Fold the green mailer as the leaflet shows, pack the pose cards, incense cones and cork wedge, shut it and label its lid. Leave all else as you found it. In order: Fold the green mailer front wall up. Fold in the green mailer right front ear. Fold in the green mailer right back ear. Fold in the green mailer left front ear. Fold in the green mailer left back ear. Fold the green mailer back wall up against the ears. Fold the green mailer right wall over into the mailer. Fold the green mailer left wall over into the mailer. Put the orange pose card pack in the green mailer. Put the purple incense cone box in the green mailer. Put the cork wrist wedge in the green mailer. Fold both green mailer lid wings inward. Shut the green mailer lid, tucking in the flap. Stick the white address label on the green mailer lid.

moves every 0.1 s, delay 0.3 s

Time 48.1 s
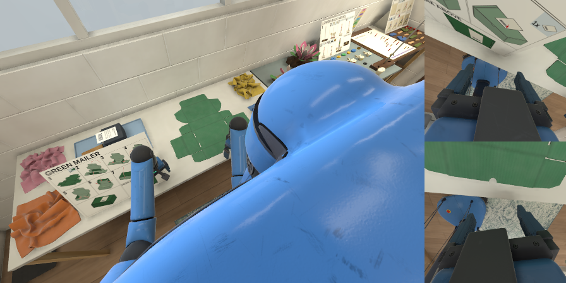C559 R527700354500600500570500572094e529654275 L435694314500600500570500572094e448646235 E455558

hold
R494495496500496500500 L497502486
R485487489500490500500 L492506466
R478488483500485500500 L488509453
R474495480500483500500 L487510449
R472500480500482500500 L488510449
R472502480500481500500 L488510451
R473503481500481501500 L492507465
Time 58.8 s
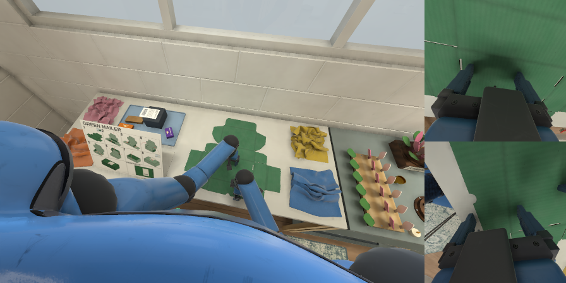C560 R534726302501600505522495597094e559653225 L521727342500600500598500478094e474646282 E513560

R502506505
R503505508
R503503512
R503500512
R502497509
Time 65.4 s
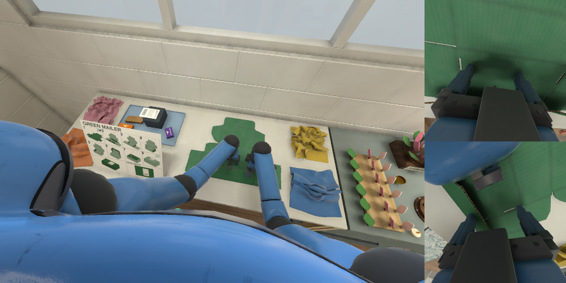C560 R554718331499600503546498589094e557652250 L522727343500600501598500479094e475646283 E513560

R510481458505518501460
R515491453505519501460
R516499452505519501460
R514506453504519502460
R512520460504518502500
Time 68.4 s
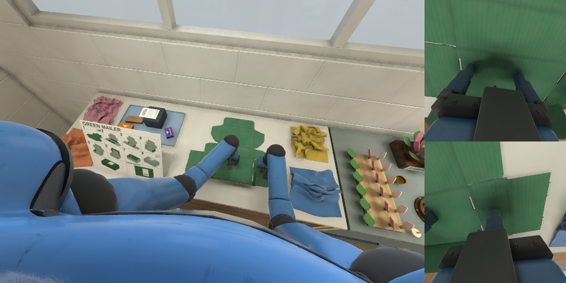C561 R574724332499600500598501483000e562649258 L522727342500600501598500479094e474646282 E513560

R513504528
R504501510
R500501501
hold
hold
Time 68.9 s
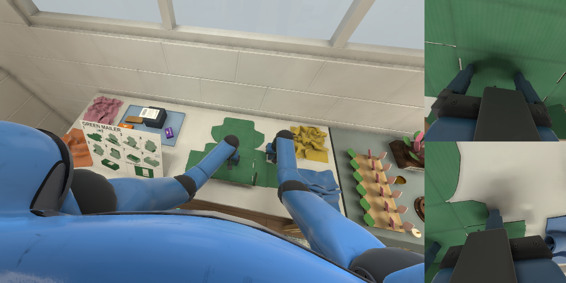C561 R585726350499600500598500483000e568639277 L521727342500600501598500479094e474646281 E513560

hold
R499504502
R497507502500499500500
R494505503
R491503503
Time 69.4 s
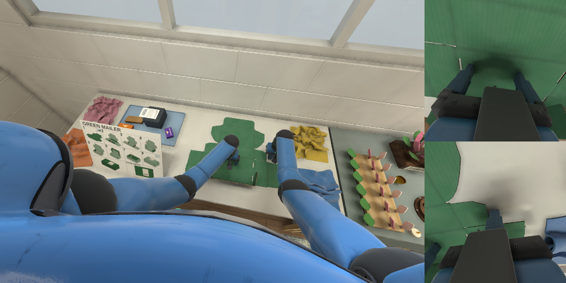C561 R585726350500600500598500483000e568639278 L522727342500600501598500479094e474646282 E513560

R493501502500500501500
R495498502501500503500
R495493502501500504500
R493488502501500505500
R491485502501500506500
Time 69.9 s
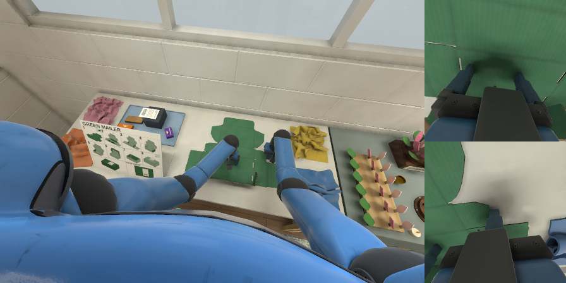C561 R583727350500600500599500483000e567639278 L521727342500600501598500479094e473646282 E513560

R489484503501500505500
R487485503500500504500
R488488503500500502500
R502499500500500500500
R517512498499500498500
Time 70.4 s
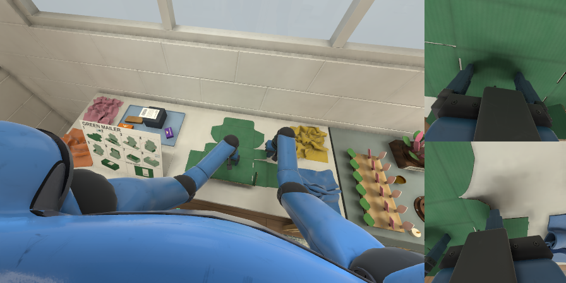C560 R580719351493600502598507483000e566641275 L521727342500600501598500479094e473646282 E513560

R517525498499500495500
R508530500499500494500
R497520501
R491504504
R489492503
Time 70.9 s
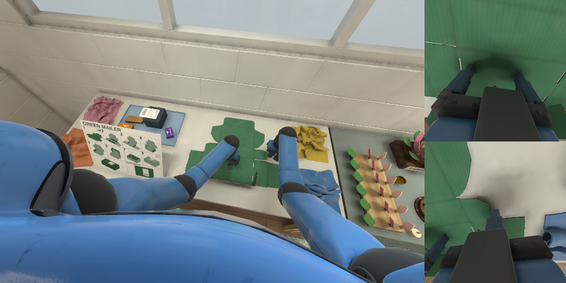C561 R584726350499600500599501484000e567639277 L522727342500600501598500479094e474646282 E513560

R488483503
R479478504
R468477506
R460486508
R457499508
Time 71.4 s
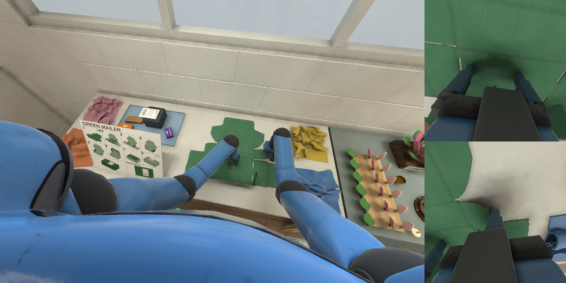C560 R580721351500600501599500483000e564641276 L521727342500600501598500479094e473646282 E513560

R461509509
R467519508
R477524505
R486523503
R492516503
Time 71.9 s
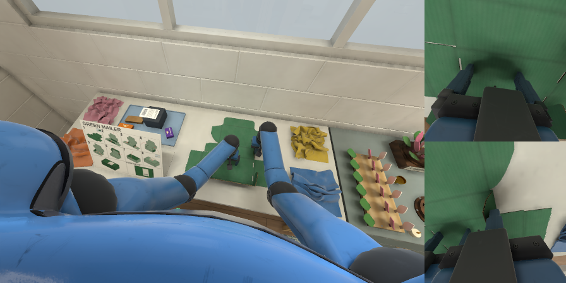C561 R560718355500600500599500483000e557640278 L522727342500600501598500479094e474646282 E513560

R496505501
R501492493
R506480483
R505476473
R499479465
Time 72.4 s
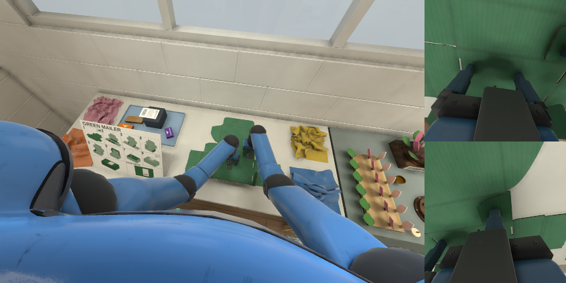C560 R554725355500600501599500483000e555640279 L521727342500600501598500479094e474646282 E513560

R498488474
hold
R500500500
hold
hold
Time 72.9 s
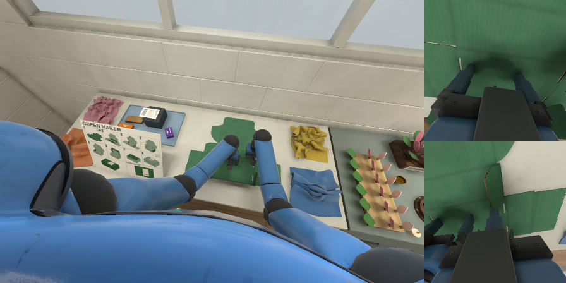C560 R555715342500600501599500483000e556648262 L522727343500600501598500479094e474646283 E513560

hold
hold
hold
R491500496500500500535 L493491496500498500494
R482500490500500500540 L487471495500496500471
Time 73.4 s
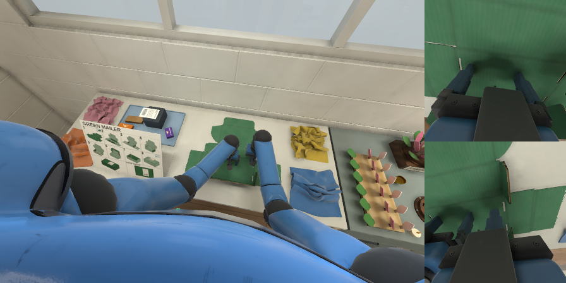C560 R554715341500600501599500483000e556648262 L522727342500600501598500479094e474646282 E513560

R478500485500500500540 L480459491503497499500
R478501484500500500540 L472461482504499499460
R479506484500500500540 L469466476505500499465
R482512487500500500540 L469470474505500500465
R489519492500500500540 L470481468504500500500
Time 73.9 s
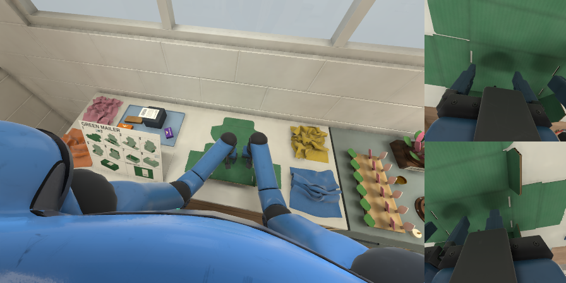C561 R547715335500600500599500483006e553649255 L514714337501600503599500483070e464651270 E513560

R496523497500500500540 L471491463504500500482
R499520499500500500538 L471497459504500500500
R499514500 L472500457504500499491
R499510499 L472501456505500499500
R500508499 L474504460505499499495
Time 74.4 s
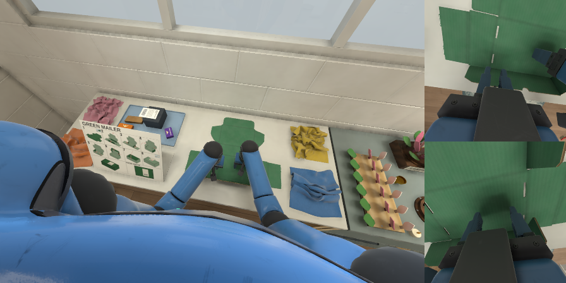C561 R540724331500600500599500483078e552650253 L498702320502599513599500483016e447653247 E513560

R500509499 L481520475
R500512499 L489537493501500500500
R500513499 L497546508
L502546518
L503529534500500500500
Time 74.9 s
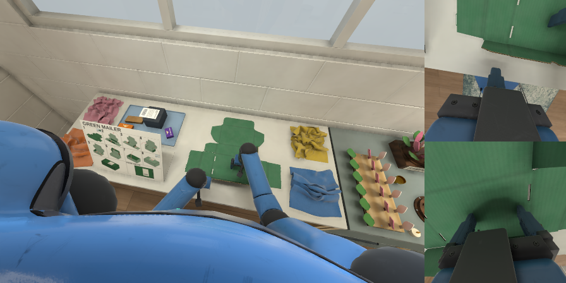C560 R541727333500600501599500483094e553650256 L486709303503598520599500483000e432648232 E513560

L504511546
L509498547499500500500
L515492541498500501500
L523491531494500501500
L529493520490500502500
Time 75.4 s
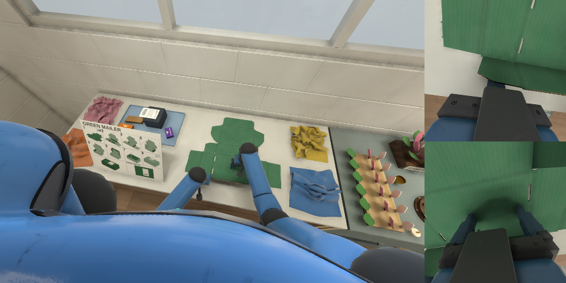C560 R540727332500600501599500483094e552650256 L488724320503598520599500483000e444652243 E513560

L532497508488500502500
L533501498488500502500
L529505488489500502500
L522507482492500502500
L518507483
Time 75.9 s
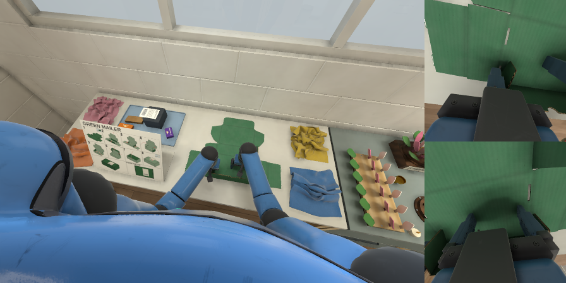C560 R541727332500600501599500483094e552650256 L503721328500600503599500483000e457653262 E513560

L512506490
L491503508501500499500
L470500525502500499500
L463499535502500499500
L466500540502500499500
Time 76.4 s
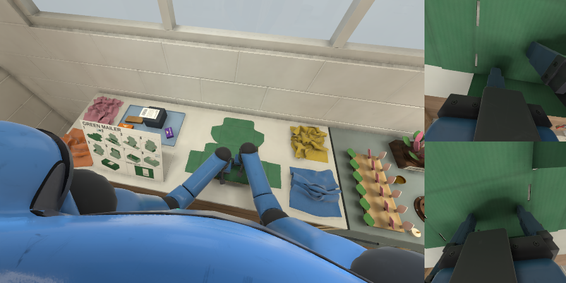C560 R540727332500600501599500483094e552650256 L510724322499600496599501483000e460652264 E513560

L471500544
L475501546
L479502548
L483503549
L489506551501500501500
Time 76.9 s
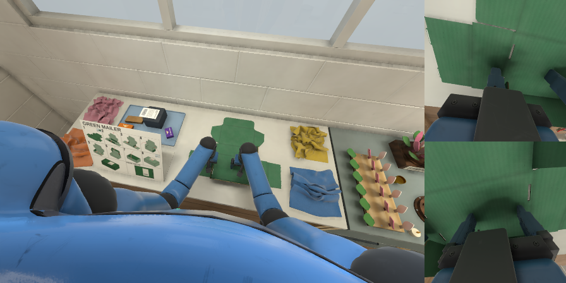C560 R540727332500600501599500483094e552650256 L491724344501600499599499483000e459651273 E513560

L494507548
L498504530
L500502511
hold
hold
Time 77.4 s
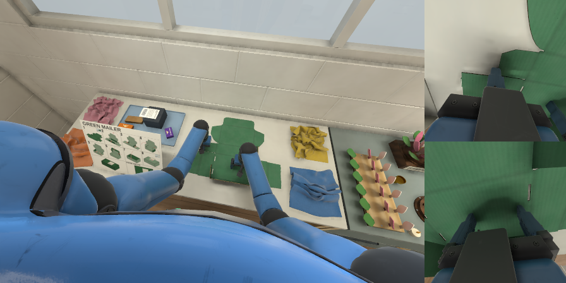C560 R540727332500600501599500483094e552650255 L485726366500600500599500483000e463643294 E513560

hold
hold
L500502502
L501503503
L501503504
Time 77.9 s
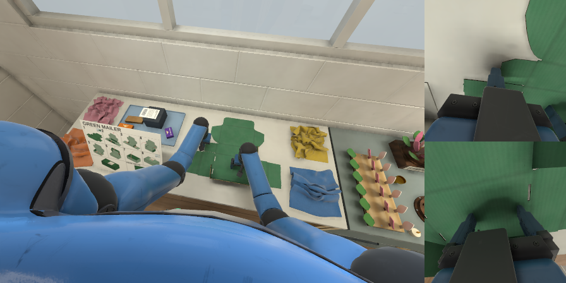C560 R540727332500600501599500483094e552650256 L485726367500600500599500483000e463643294 E513560

hold
hold
hold
L501505501
L503508501
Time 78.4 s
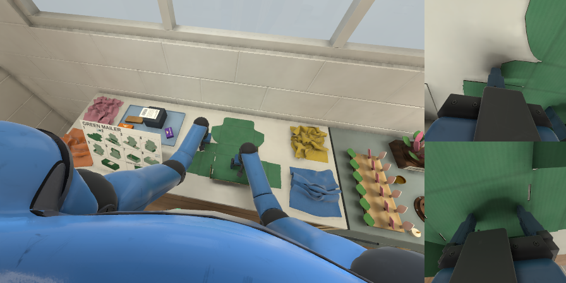C560 R540727332500600501599500483094e552650256 L485726368500600500599500483000e463642295 E513560

L506506501
L510504500
L510502500499500498500
L510499500499500496500
L510494500499500495500
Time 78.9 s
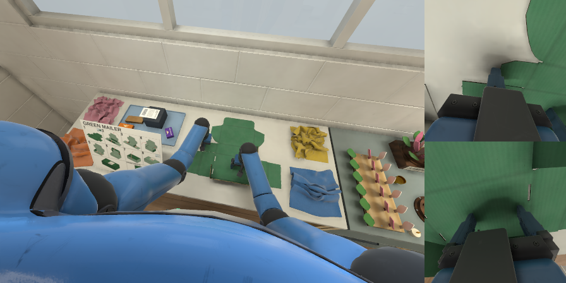C560 R541727333500600501599500483094e553650256 L486727368498600501599502483000e465642296 E513560

L511488499499500494500
L512485498498501494500
L514485498498500494500
L512485499
L508488500
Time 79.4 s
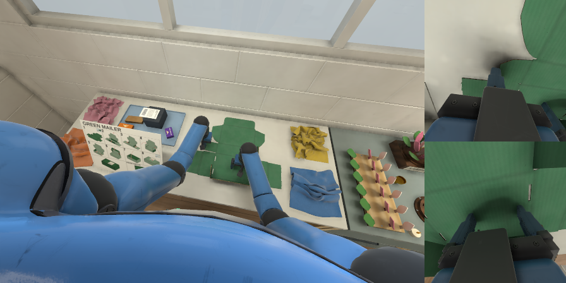C560 R541727332500600501599500483094e553650256 L489721367506600499598494483000e464643294 E513560

L493498504500500501500
L479510506500500503500
L483524505501500505500
L494531503501500506500
L504521501
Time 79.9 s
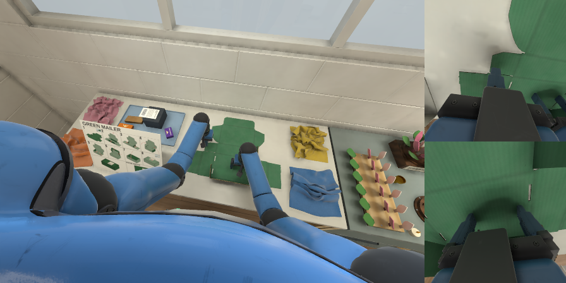C560 R540727332500600501599500483094e552650256 L487719367506600499599494484000e462644293 E513560

L510505500
L513494500
L512485500
L519477498
L529476496
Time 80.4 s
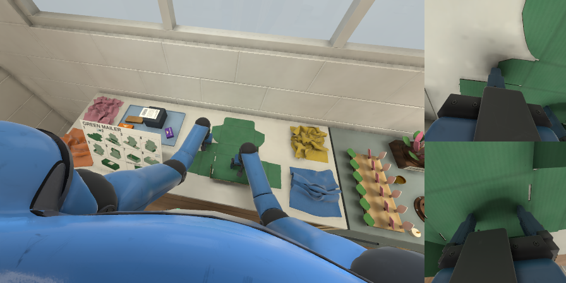C560 R540727332500600501599500483094e552650256 L489725367500600500599500484000e465642295 E513560

L536484495
L539496495
L538510495
L533520496
L524524498500500500500
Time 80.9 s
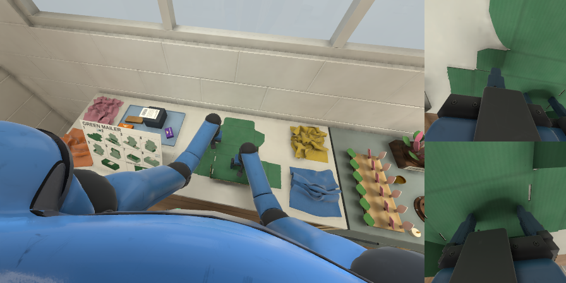C560 R540727332500600501599500483094e552650256 L507716364500600500599500484000e470642294 E513560

L515523500
L508516500
L502505501500500500530
L490486504
L479469505500500500540
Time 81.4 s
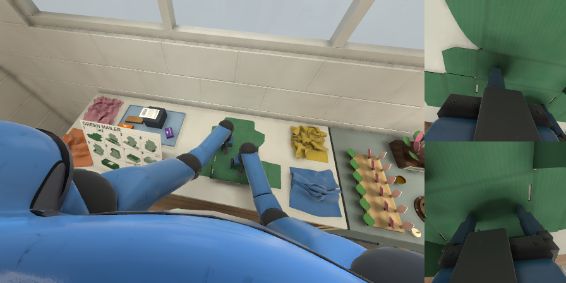C560 R540727332500600501599500483094e552650256 L516726362500600500599500484000e479636299 E513560

L475461505499500500540
L477460505499504500540
L486475504499522500540
L495493502499541501540
L500501502500550501540
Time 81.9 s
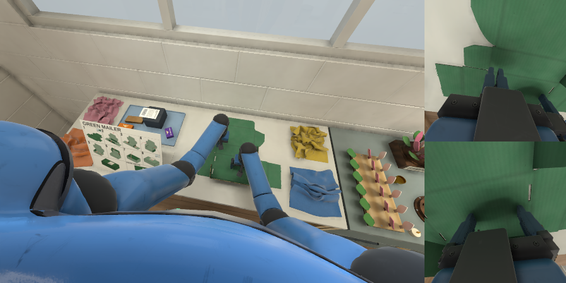C560 R541727332500600501599500483094e553650256 L506708364500600501597500477030e471642293 E513560

L501501502500551500540
L500501502499551500528
L500501502500551500500
L500502502500550500500
L500502502500547501500
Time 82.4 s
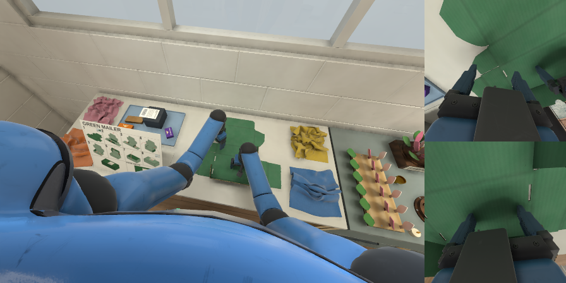C560 R540727332500600501599500483094e552650256 L505707364500600500546500411094e470643293 E513560

L500501502500529501500
hold
L501502502499501500500
hold
L500501502
